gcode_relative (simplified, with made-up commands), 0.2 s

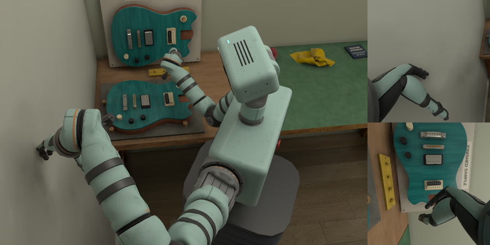R 424 -527 164, -30 -63 -71, 71 -64 27, 8, tips 13 24 105, 13 54 105, 5 37 63. L 348 344 543, 0 0 -100, -100 0 0, 81, tips 13 10 103, 18 -89 104, 4 -90 105. Base. Camera -67 665 1223, 24 -60 -76, -92 -39 2

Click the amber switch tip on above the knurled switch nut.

T1 G91 G1 X9.2 Y31.4 Z-5.4 A5.1 B8.7 C4.9 S8.2
T2 G91 G1 X-0.3 Y0.4 Z0.2
